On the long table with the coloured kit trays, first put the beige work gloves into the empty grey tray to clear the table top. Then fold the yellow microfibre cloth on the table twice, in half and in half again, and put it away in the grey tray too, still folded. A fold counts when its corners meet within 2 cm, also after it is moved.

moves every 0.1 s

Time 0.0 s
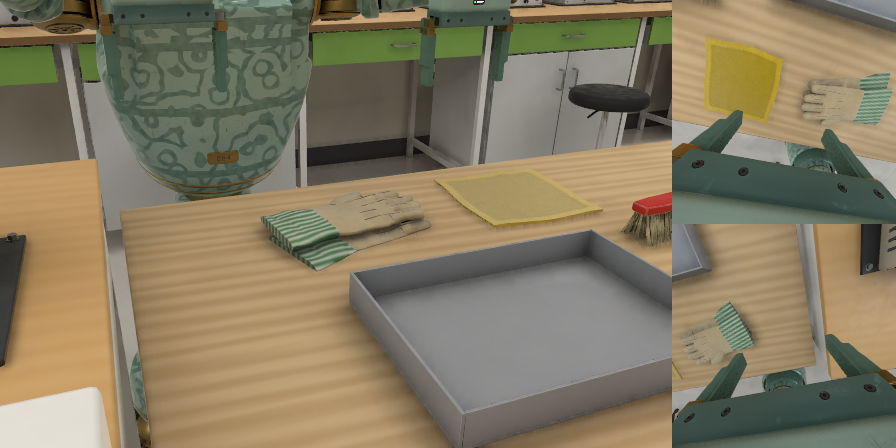C525 R453546440500600500407500464110e381500449 L548553489500600500407500464110e577519552

R500499501 L500499501
R494499504 L499499501500504500500
R486500510 L497500501500509500500
R474500518 L494500501500517500500
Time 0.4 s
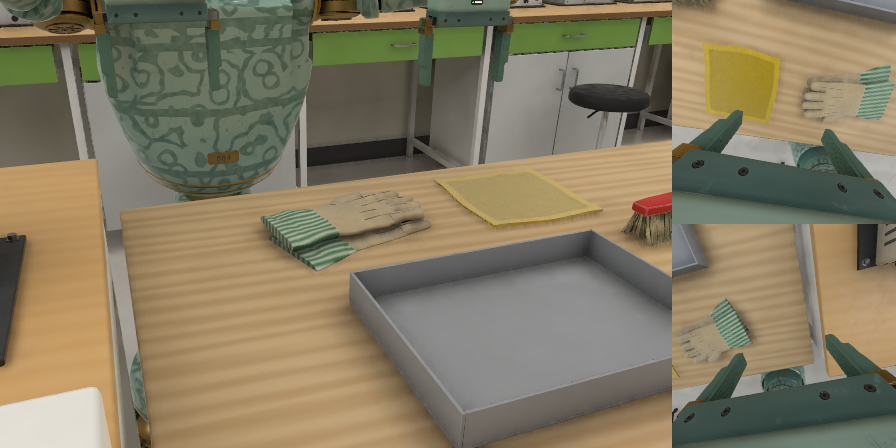C525 R449546443500600500407500464110e378500449 L548553489500600501404500473110e577519552

R464499526 L492499501500525500500
R461498528 L491499502500529500500
R464499527 L491499502500531500500
R471500522 L491500501500532500500
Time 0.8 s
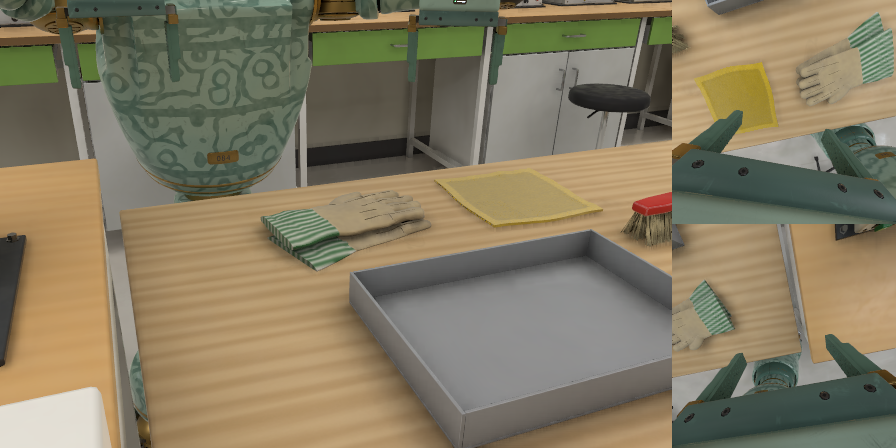C525 R434546454500600499407500464110e363499454 L544553489500600500401500517110e577520550

R479499516 L491500501499531500500e499501496
R487499509 L492500502500531500500e500499499
R494499504 L492499502500531500500e499498497
L492499501500529500500e499500496
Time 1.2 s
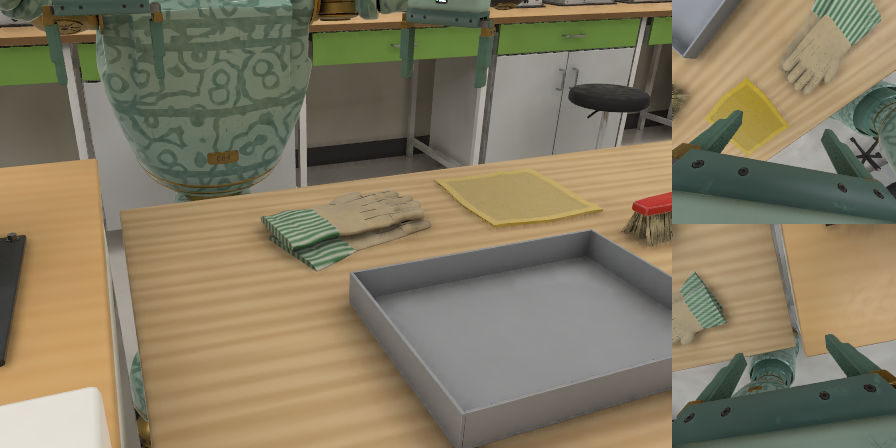C525 R429546457500600500407500464110e357499456 L541553490500600500419500559110e577521549

L492500501500526500500e500498499
L494500501500520500500e500496500
L496499501500514500500e500499499
L497499501500508500500
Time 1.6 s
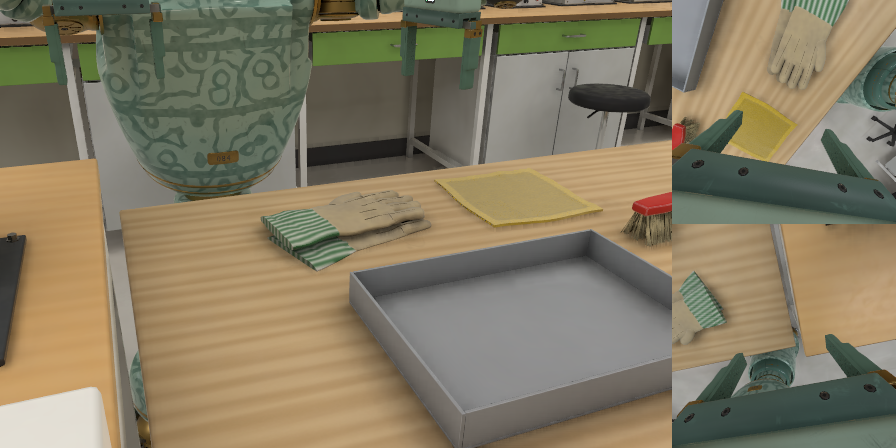C525 R429546457500600500407500464110e357499456 L539553490500600500437500578110e576520548

hold
hold
L500499501499500500500
hold
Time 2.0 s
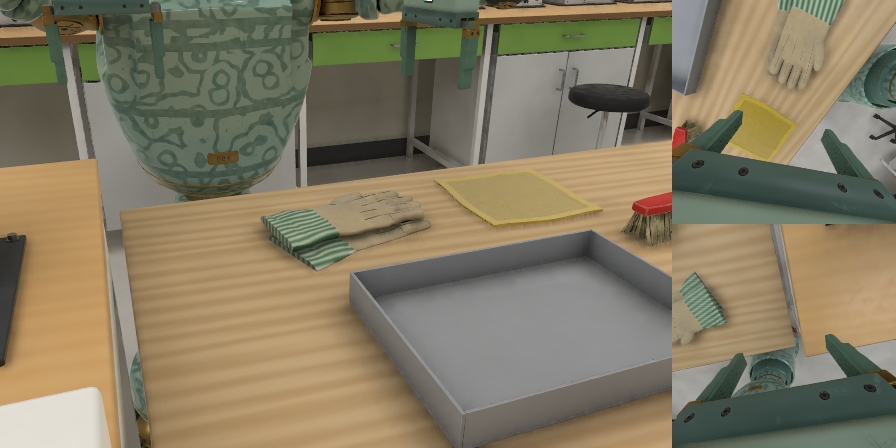C525 R429546457500600500407500464110e357499456 L538553490500600500440500580110e576520548

R500501500 L500501500500500500500
R500507500e500502500 L500507499e501500500
R500515499501500500500e500506499 L500516499501500500500e502505500
R501523499e500509498 L501523499e503510501
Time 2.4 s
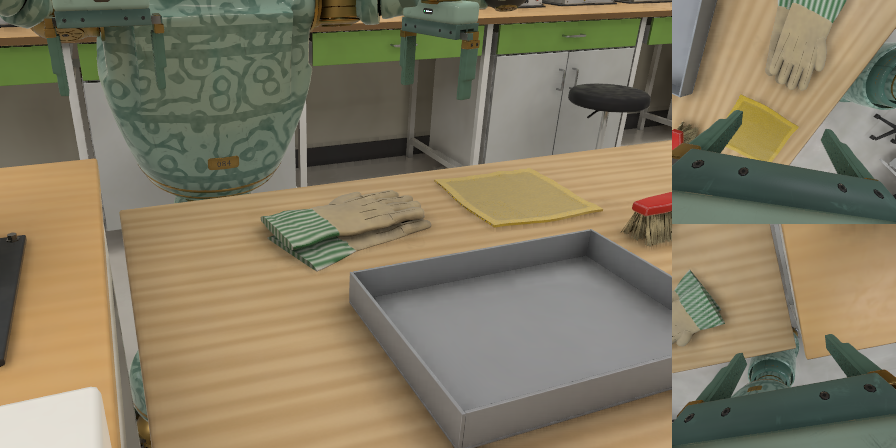C525 R429549457500600500407500464110e357500456 L538557490500600501440500580110e577521548

R501522500e500510498 L501522499e504512501
R500520501e500513497 L500520501e504516500
R499517501e499512498 L499517501e504516499
R499514501e499510499 L499514501e504514499
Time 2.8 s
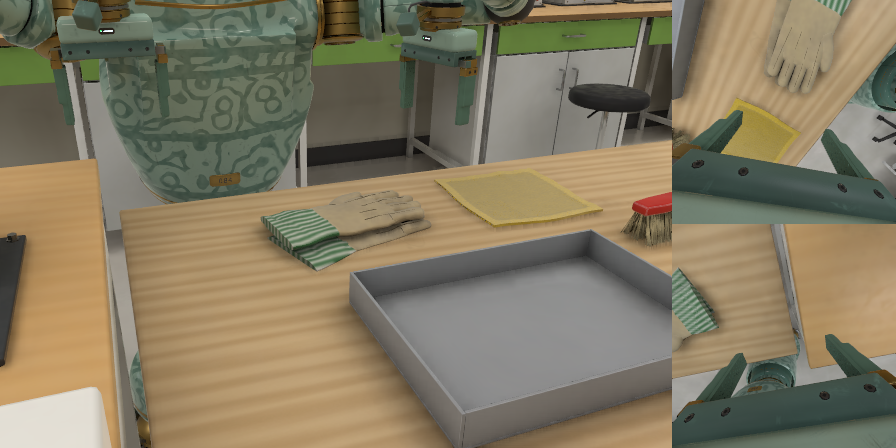C525 R429559456500600501407500464110e357505454 L539566490500600501440499580110e578527548

R499508502499500500500e499507500 L499507502499500500500e503511500
R500501502e498501502 Le501504502
L499498502
hold
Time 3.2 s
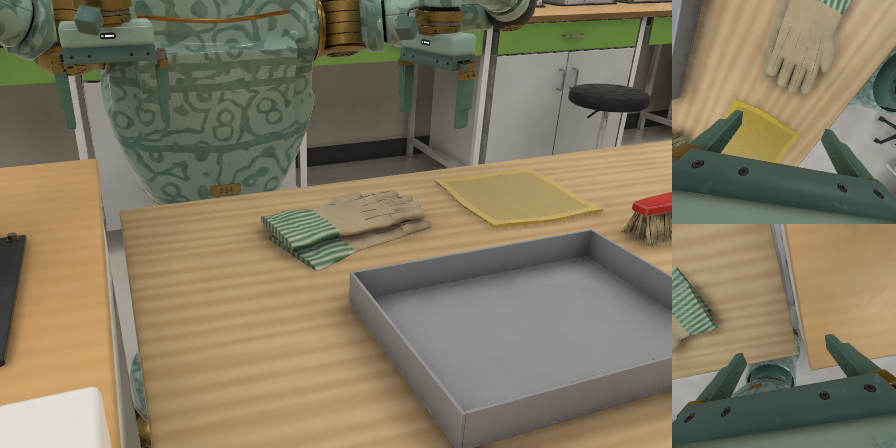C525 R429560457500600500407500464110e356506455 L538568490500600500440500580110e579530548

hold
hold
L500507500
L500515500
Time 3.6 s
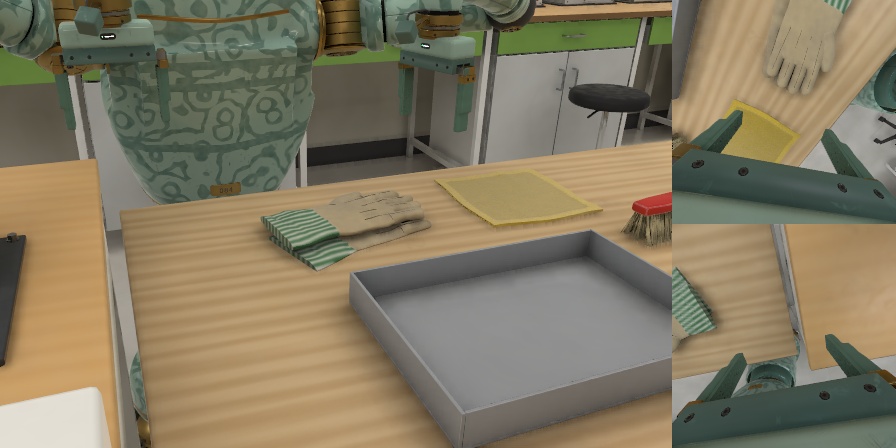C525 R429560457500600500407499464110e357506455 L538570490500600500440500580110e579530548

L500525500
L500531500
L500530501
L500526501500500500500
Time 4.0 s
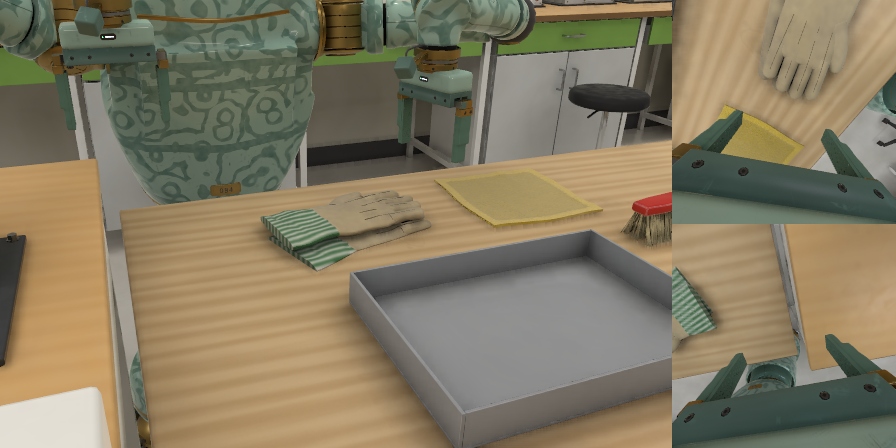C525 R429560457499600500407499464110e357506455 L538581490500600500440500580110e580536549

L500520500
L500514500
L500507501
hold
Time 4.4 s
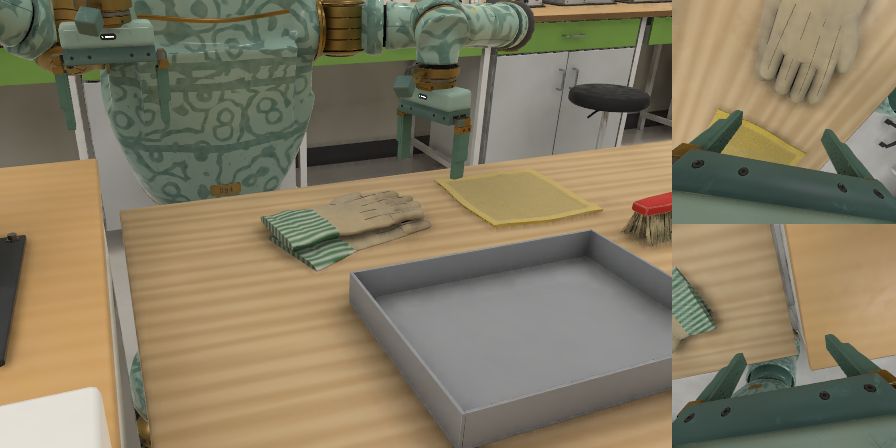C525 R429560457499600500407499464110e357506455 L538587490500600500440500580110e580539549

hold
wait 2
L499508500
L499517500
L499523501
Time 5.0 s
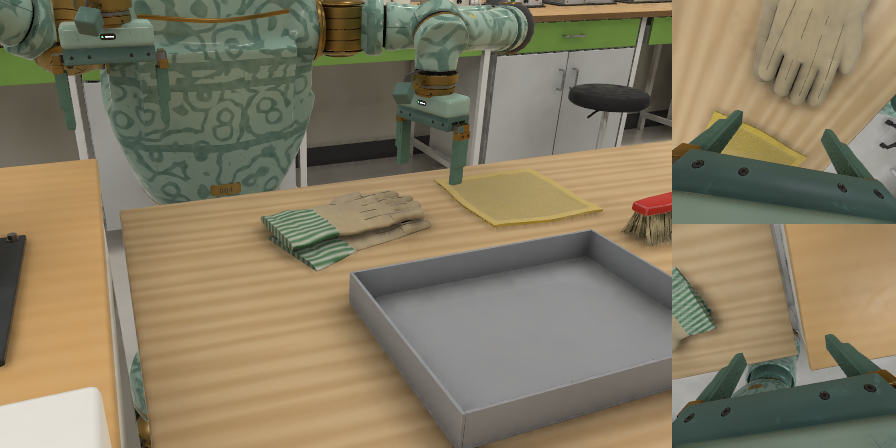C525 R429560457499600500407499464110e357506455 L538591490500600500440500580110e580541549

L498525501
L496525499500500499500
L494522497
L491514495
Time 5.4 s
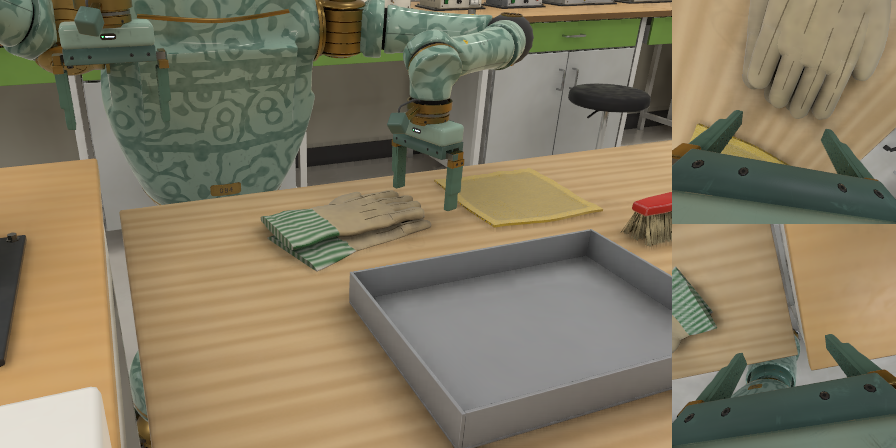C525 R429560457499600500407499464110e357506455 L537602489500600500440500580110e580546548

L489506494
L488502493
L490501494
L494500496
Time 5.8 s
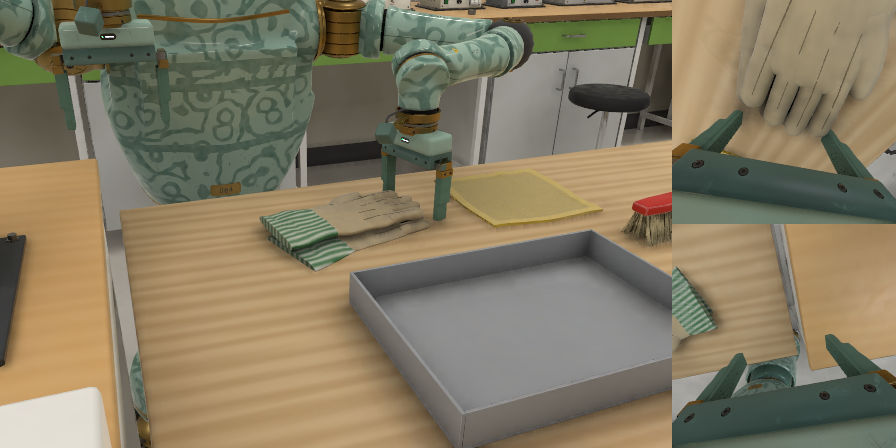C525 R429560457499600500407499464110e357506455 L532603487500600500439500580110e579547542

hold
hold
hold
L500499501500501500460
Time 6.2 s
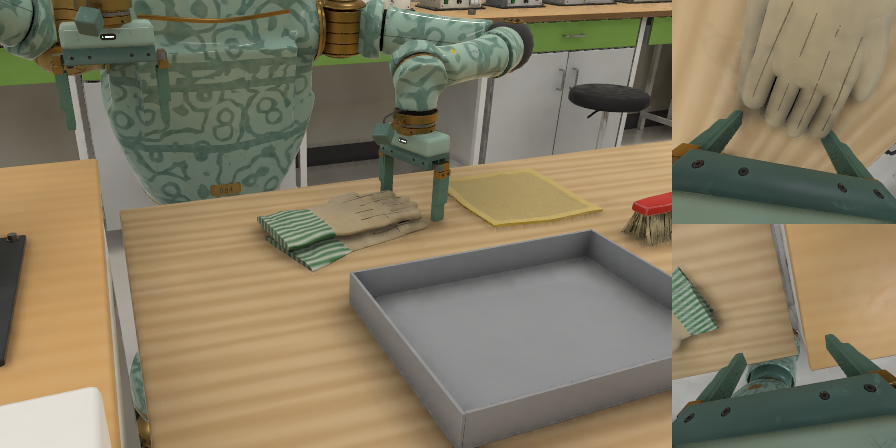C525 R429560457499600500407499464110e357506455 L531603486500600500440500580110e579547541

L500499501500500500460
L500499501500500500490
L500499500500500500490
L500499500500500500490
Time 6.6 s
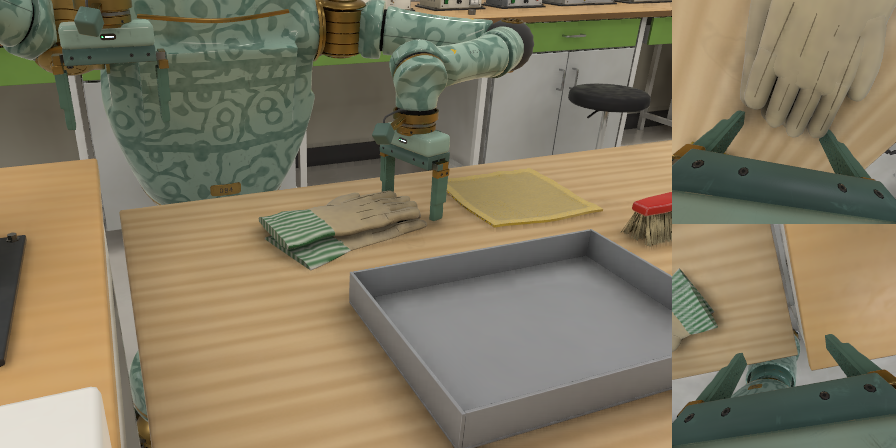C525 R429560457499600500407499464110e357506455 L531603486500600500440500580104e579547542

L500499500500500500490
L500500501500500500490
L500500501500500500490
L500500501500500500490
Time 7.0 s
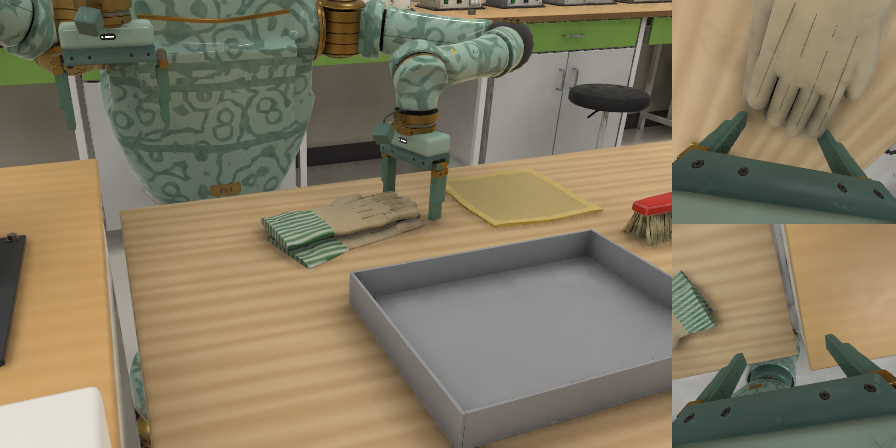C525 R429560457499600500407499464110e357506455 L532603486500600500440500580098e579547542

L500500500500500500490
L500499500500500500490
L500499501500500500490
L499499501500500500490
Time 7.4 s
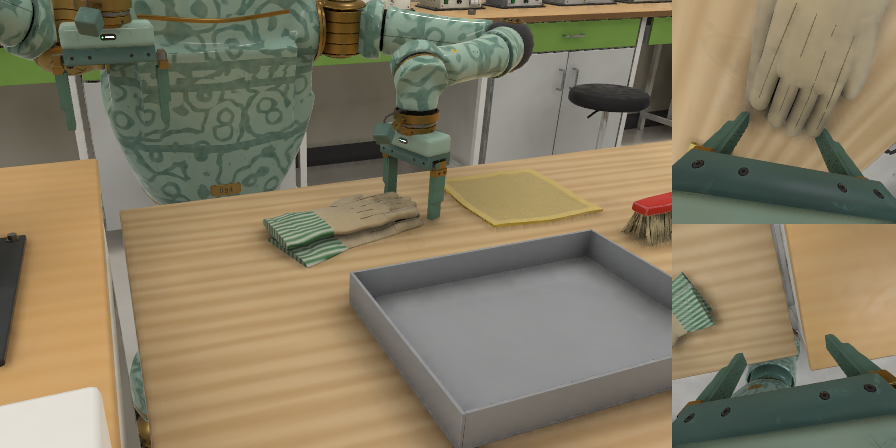C525 R429561457499600500407499464110e357506455 L532603486500600500440500580093e579547542

L499500501500500500490
L500500500500500500490
L500499500500500500490
L500499500500500500490
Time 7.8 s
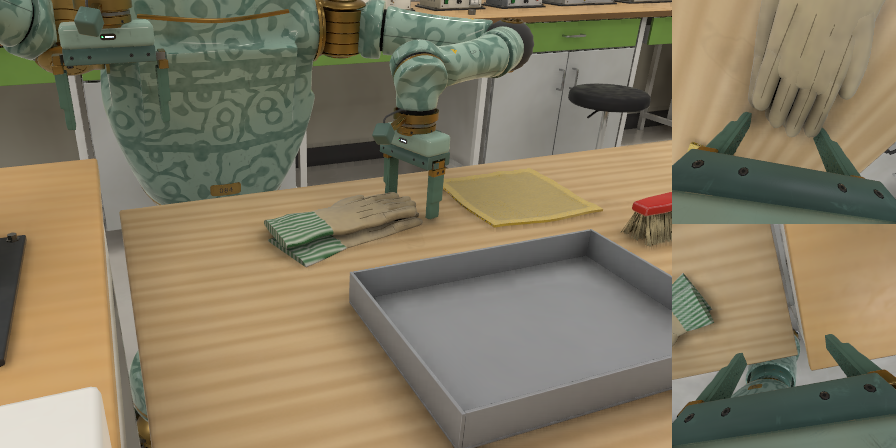C525 R429560457499600500407499464110e357506455 L531603486500600501440500580087e579547541

L500500500500500500490
L500500501500500500490
L492499496500499500525
L479499487500496500500
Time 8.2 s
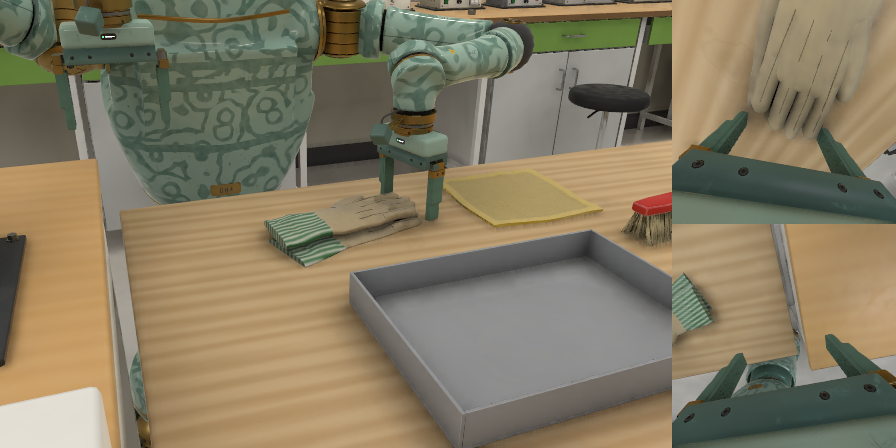C525 R429560457499600500407499464110e357506455 L529603485500600501439499579109e578547540

L477499485500495500500
L487499492
hold
L500499500499500500500
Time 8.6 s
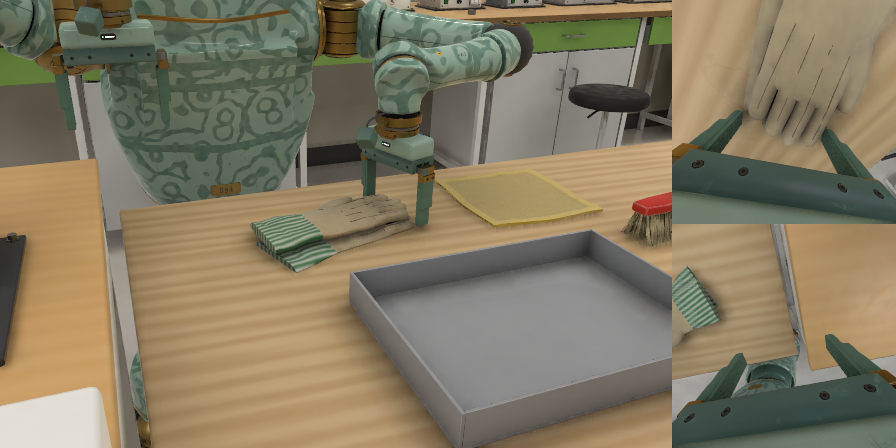C525 R429560457499600500407499464110e357506455 L524603482500600501436499577110e576547533

L500499500
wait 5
L500498501
hold
hold
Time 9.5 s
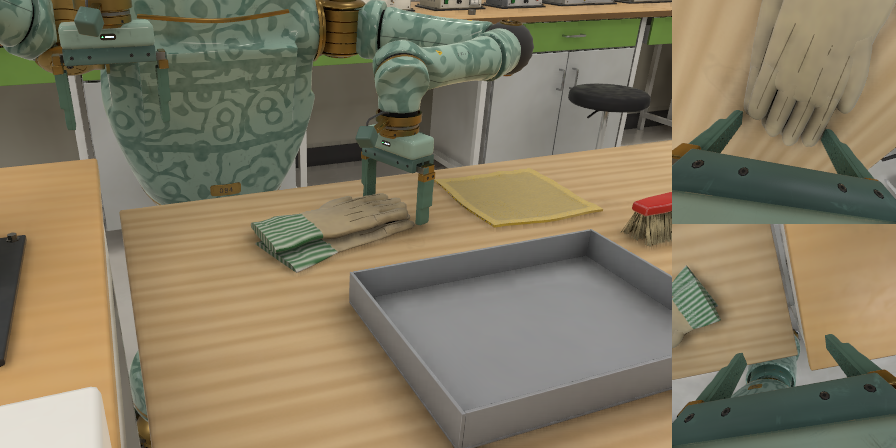C525 R429560457499600500407499464110e357506455 L524603482500600500436500577110e576547533

hold
L499499500500500500490
L499499500500500500490
L500499501500500500490
L500500501
hold
L500499500500500500490
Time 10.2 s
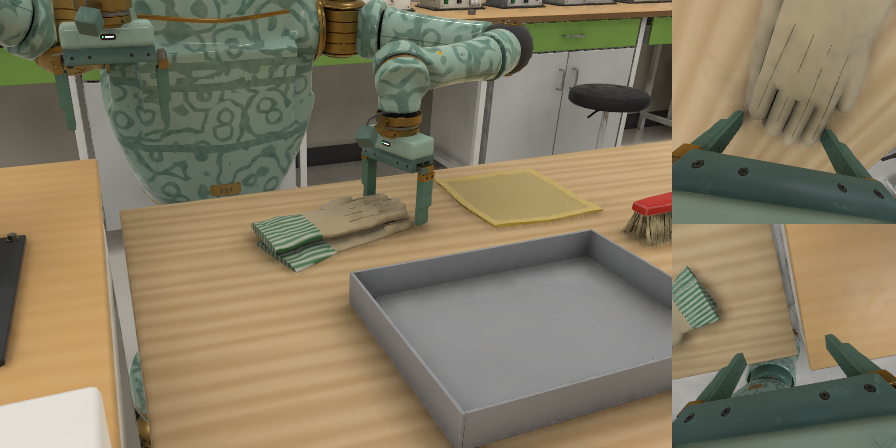C525 R429560457499600500407499464110e357506455 L524603482500600500436499577108e576547533

L500499500500500500490
L500499500500500500490
L500499501500500500490
L500499501500500500490
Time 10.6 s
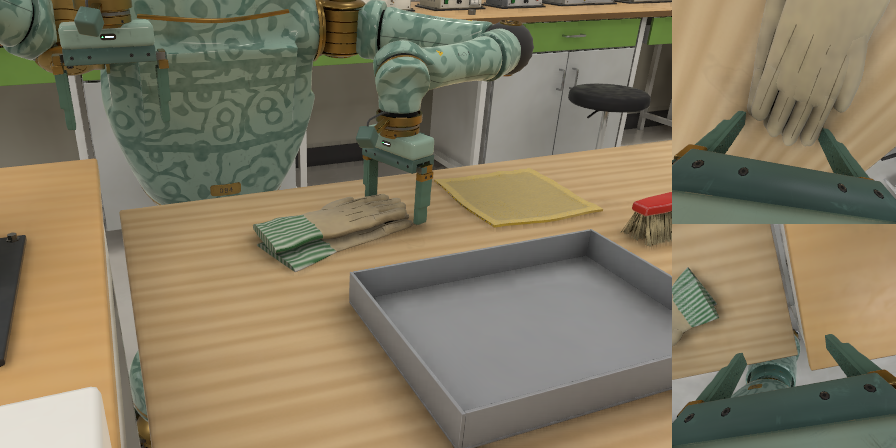C525 R429560457499600500407499464110e357506455 L524603482500600501436499577101e576547533

L499499501500500500490
L499499500500500500490
L500499500499500500490
L500499500499500500490
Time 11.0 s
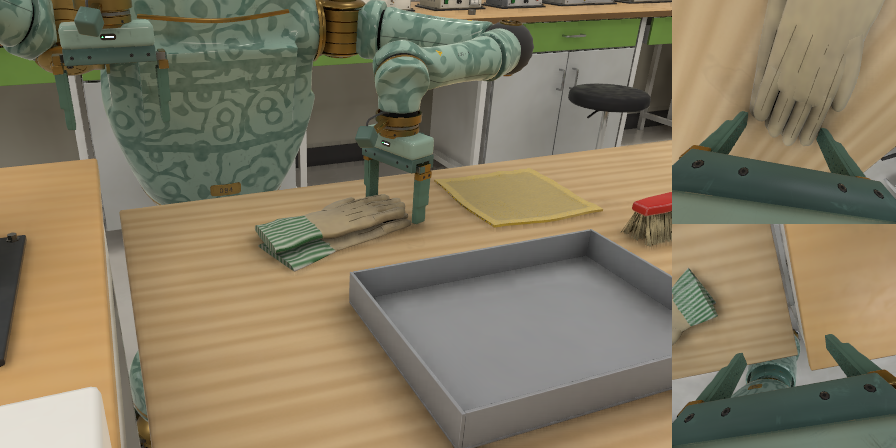C525 R429560457499600500407499464110e357506455 L524603482500600501436499577096e576547533

L500499501500500500490
L500499501500500500490
L500499500500500500490
L500499500500500500490
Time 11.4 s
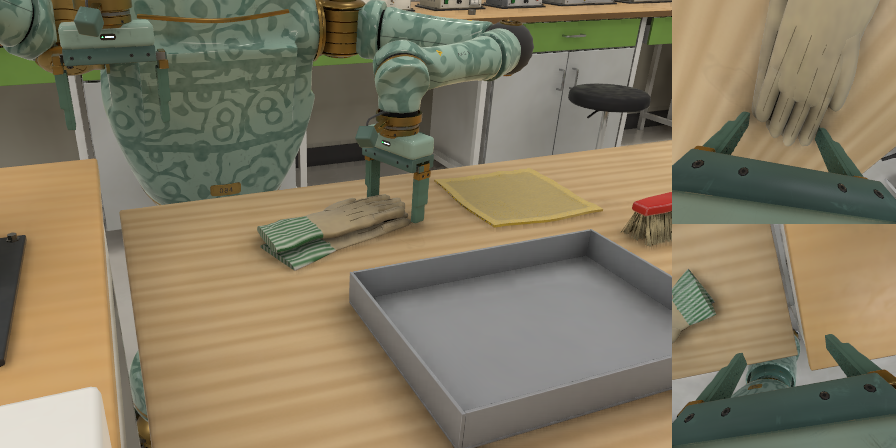C525 R429560457499600500407499464110e357506455 L524603482500600500436500577091e576547533

L500499500500500500490
L499500501500500500490
L499499501500500500490
L492499495500498500522
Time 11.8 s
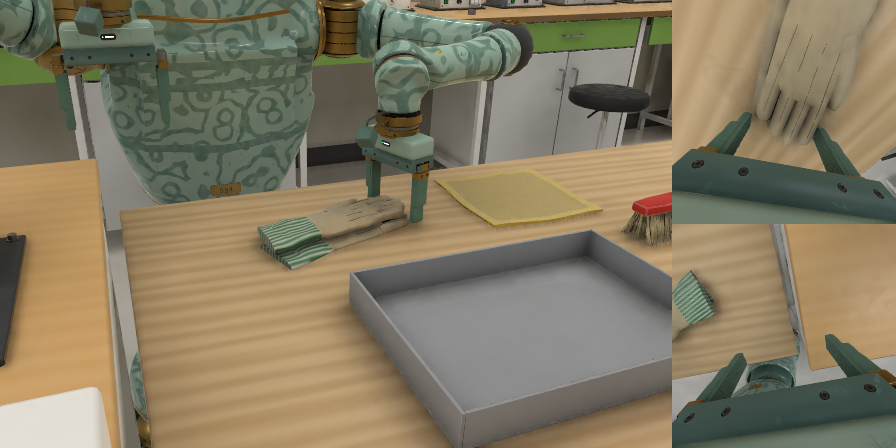C525 R429560457499600500407499464110e357506455 L524603482500600501436499577087e576547533

L480499485499496500500
L478499484499496500500
L488499492500497500500
L497499499500499500500
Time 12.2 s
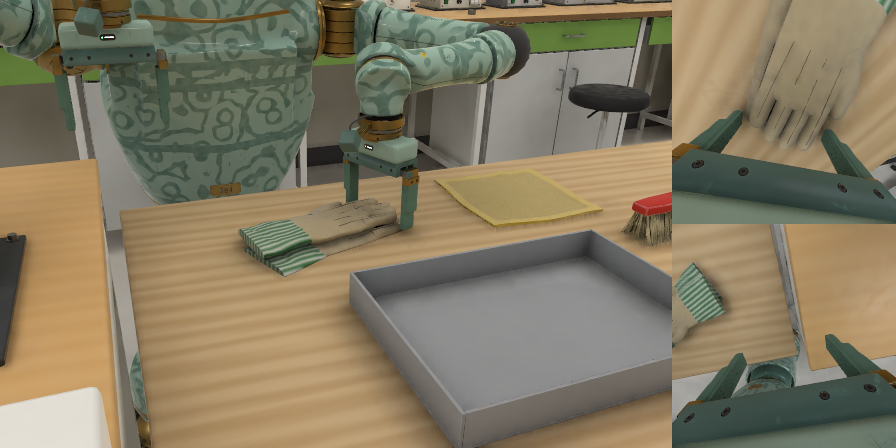C525 R429561457499600500407499464110e357506455 L517603477500600501432500574110e572546524

hold
hold
hold
hold
L499499500500500500490
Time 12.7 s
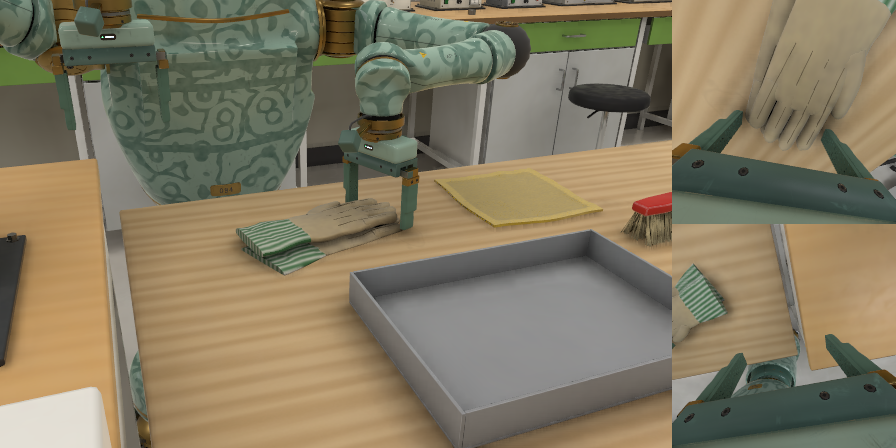C525 R429560457499600500407499464110e357506455 L518603477500600500432500574110e572546524

L499499500500500500490
L500499500500500500490
L500499501500500500490
L500499501500500500490
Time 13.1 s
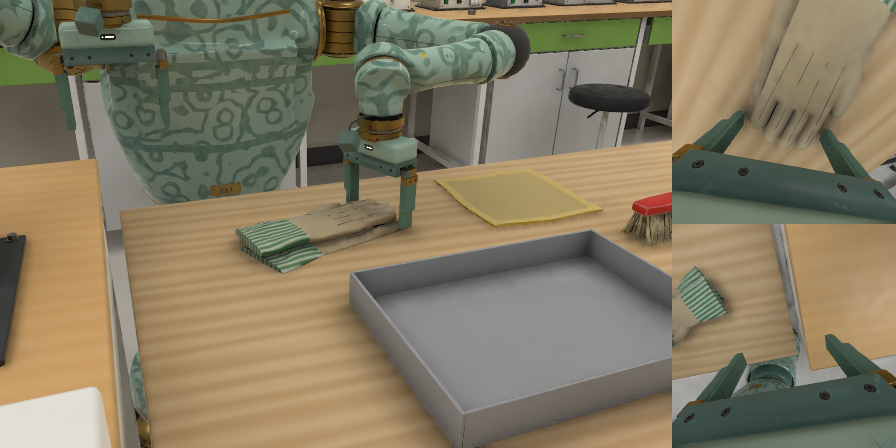C525 R429560457499600500407499464110e357506455 L517603477500600501432500574104e572546524

L500499501500500500490
L500499500500500500490
L500499500499500500490
L500499500499500500490
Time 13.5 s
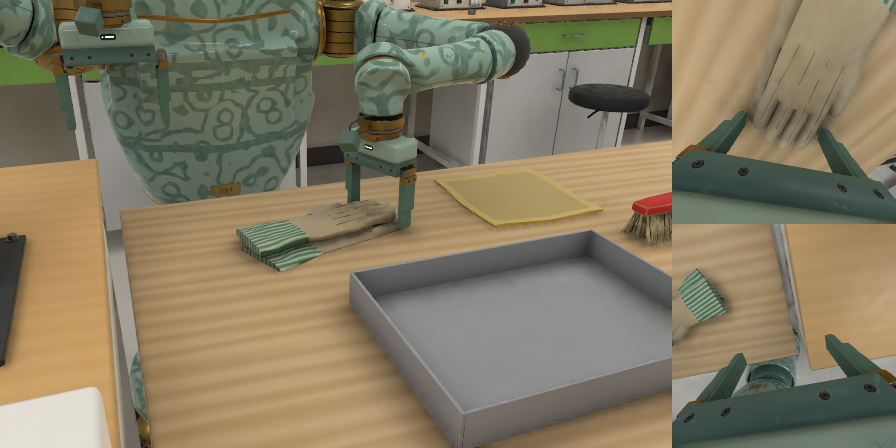C525 R429560457499600500407499464110e357506455 L518603477500600500432500574099e572546524

L499499501500500500490
L499499501500500500490
L500499501500500500490
L500499500500500500490
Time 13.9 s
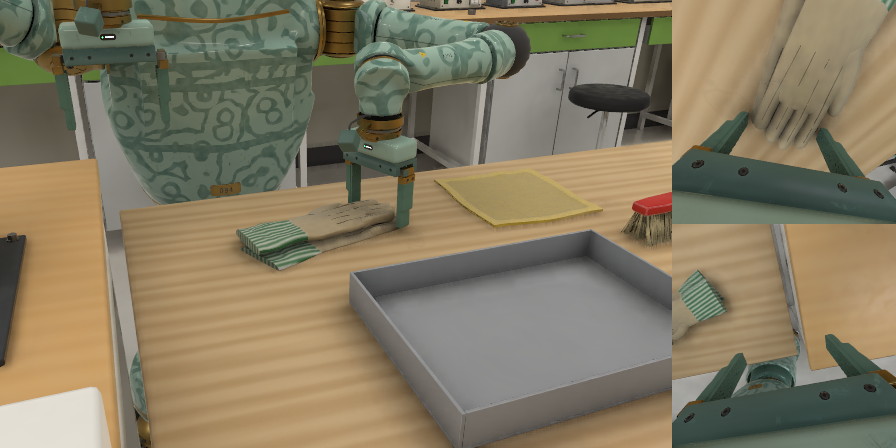C525 R429560457499600500407499464110e357506455 L517603477500600500432500573095e572546524

L500499500500500500490
L500499500500500500490
hold
hold
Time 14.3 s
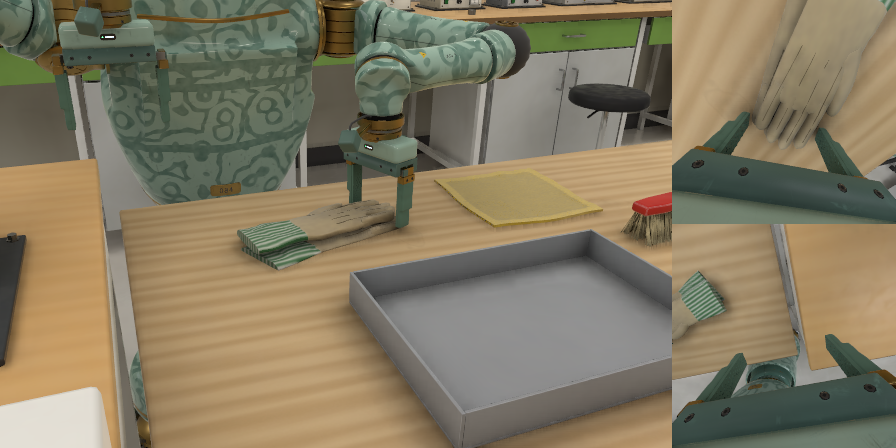C525 R429560457499600500407499464110e357506455 L518603477500600501432500573091e572546524

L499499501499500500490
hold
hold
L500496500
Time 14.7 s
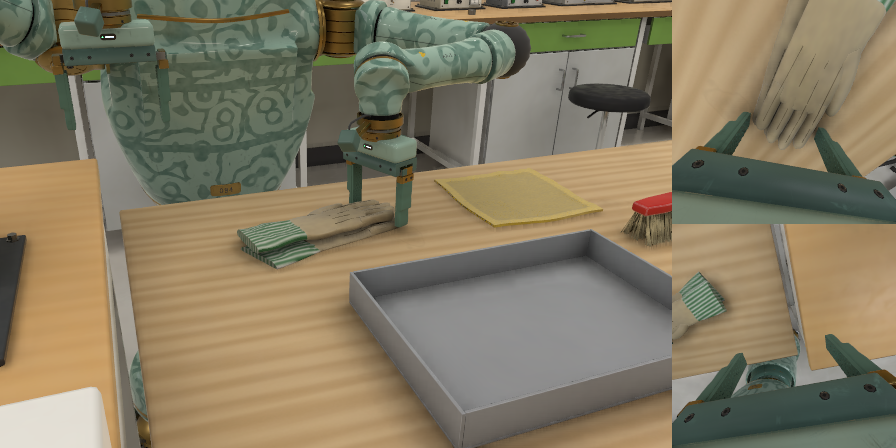C525 R429560457499600500407499464110e357506455 L517603477501600500432500573090e572546524

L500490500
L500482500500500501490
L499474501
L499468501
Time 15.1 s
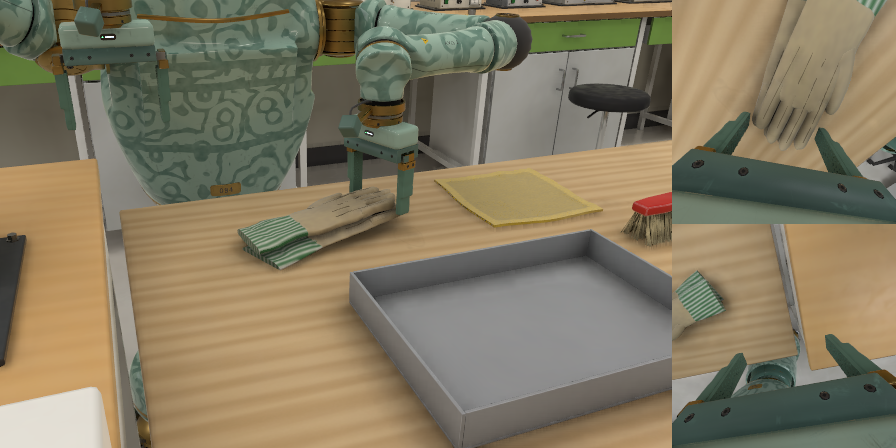C525 R429560457499600500407499464110e357506455 L518598477500600500432500574091e573542524

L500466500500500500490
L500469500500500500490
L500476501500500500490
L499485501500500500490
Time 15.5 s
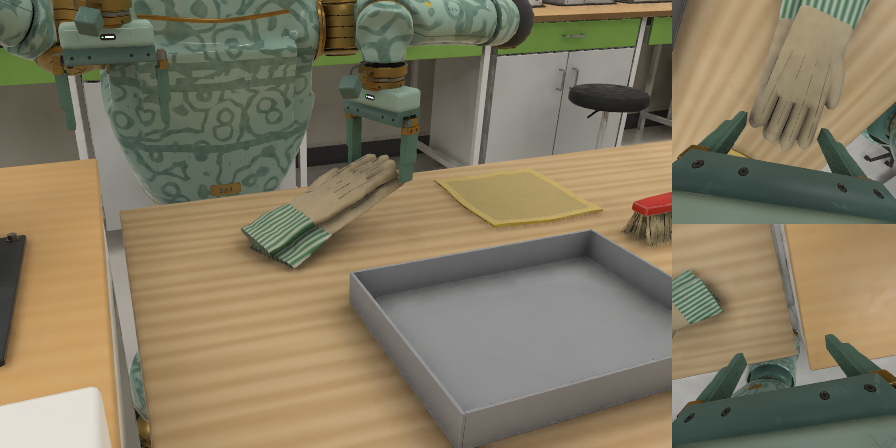C525 R429560457499600500407499464110e357506455 L517584477500600500433500574099e572534525

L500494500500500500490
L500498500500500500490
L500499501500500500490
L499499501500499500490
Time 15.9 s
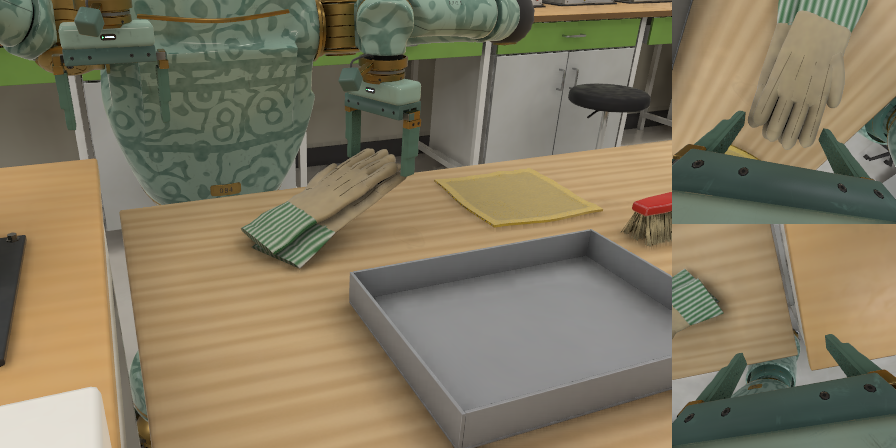C525 R429561457499600500407499464110e357506455 L518582477500600500433500574103e572533525

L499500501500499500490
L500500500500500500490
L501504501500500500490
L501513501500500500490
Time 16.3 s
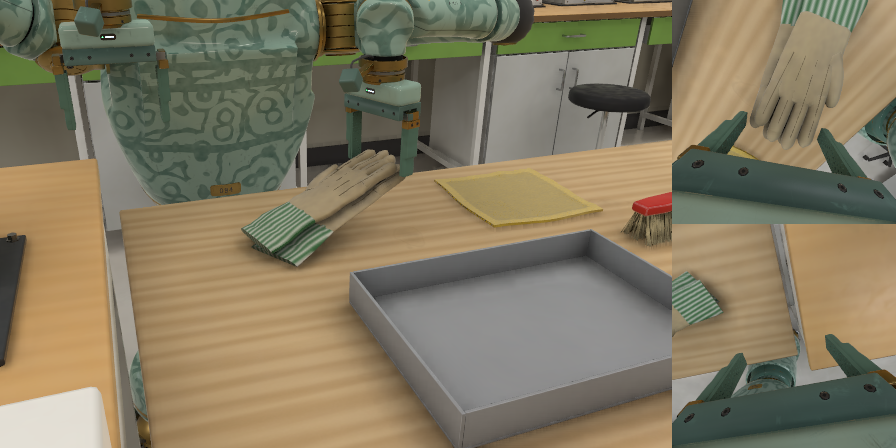C525 R429560457499600500407499464110e357506455 L518583477500600500432500573098e572533525

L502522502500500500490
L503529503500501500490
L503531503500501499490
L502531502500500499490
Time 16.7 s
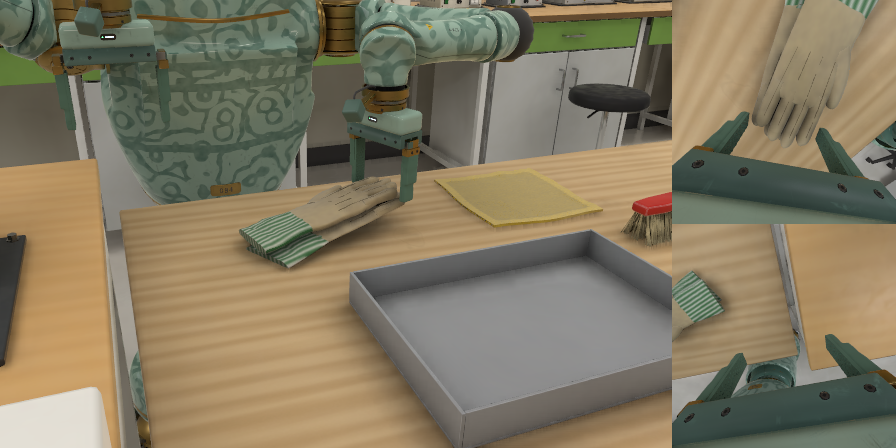C525 R429560457499600500407499464110e357506455 L519594477500600500432500574093e573540526

L502526502500500499490
L501519502500500500490
L501511501500500500490
L500506501501500500490
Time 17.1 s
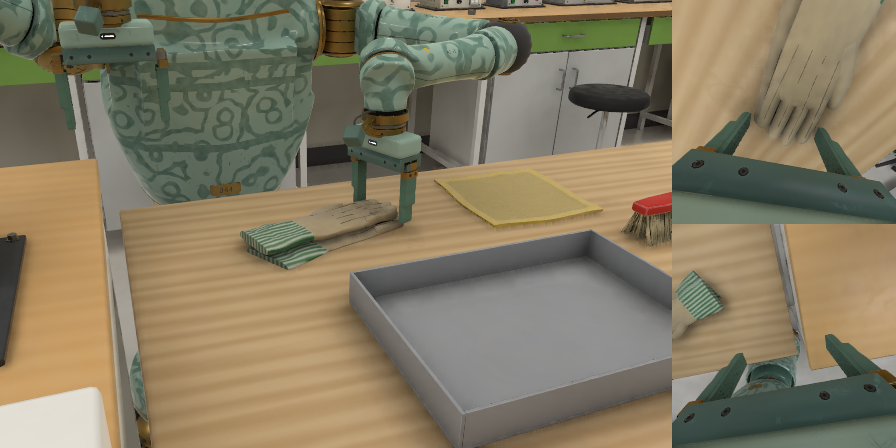C525 R429560457500600500407500464110e357506455 L519602478500600499433500574089e574545527

L500506501501500500490
L500506501501500500490
hold
L494506496501503500523
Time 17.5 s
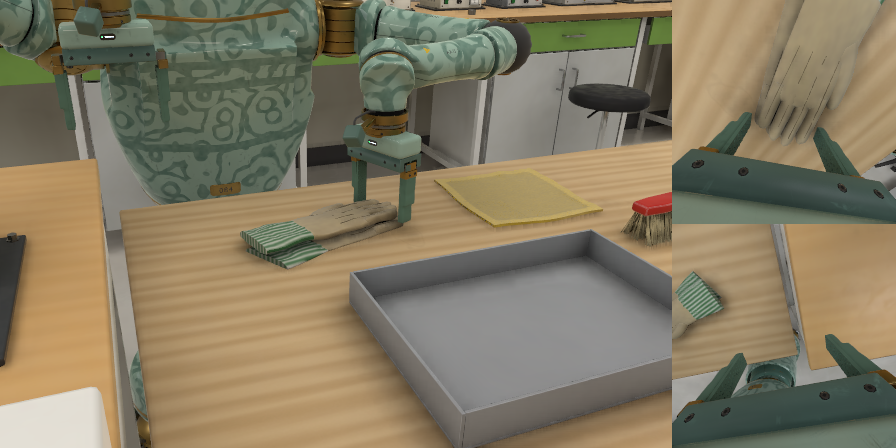C525 R429560457500600500407500464110e357506455 L519602478500600499432500574087e573545526

L482506487501507500500
L478506485501508500500
L487500491
hold
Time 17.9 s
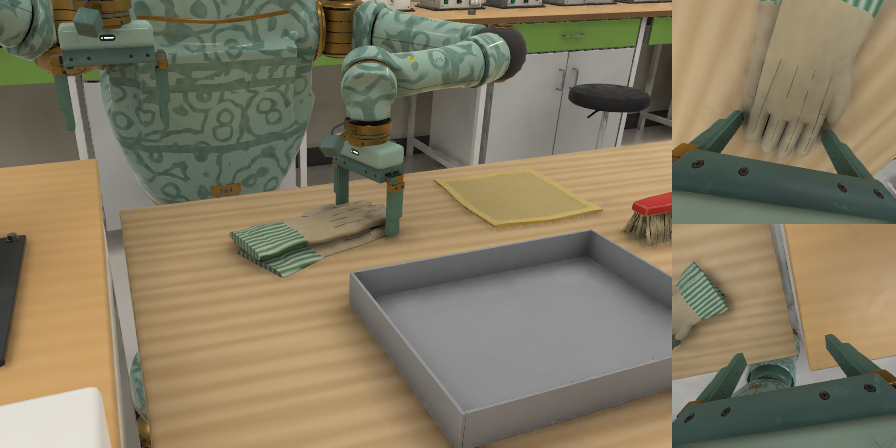C525 R429561457499600500407499464110e357506455 L512604473500600501438500579110e569546518

hold
hold
hold
hold
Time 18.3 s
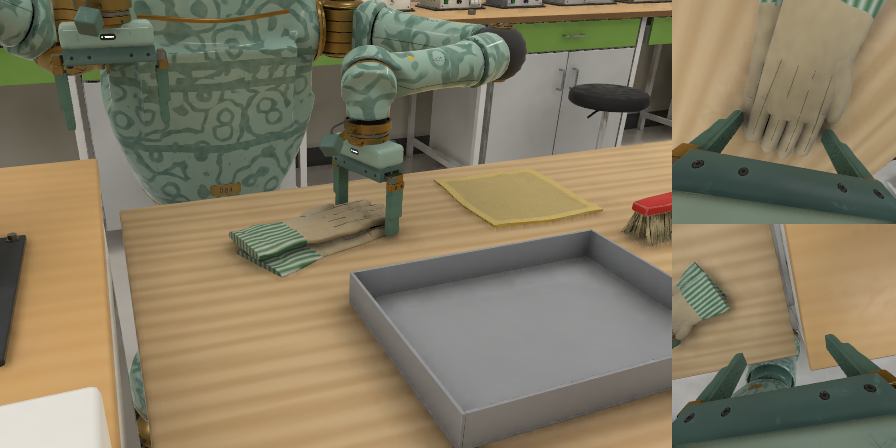C525 R429560457499600500407499464110e357506455 L513603473500600501438500579110e569546519

L500499501500501500490
L500499501500501500490
L500499501500500500490
L500499500499500500490
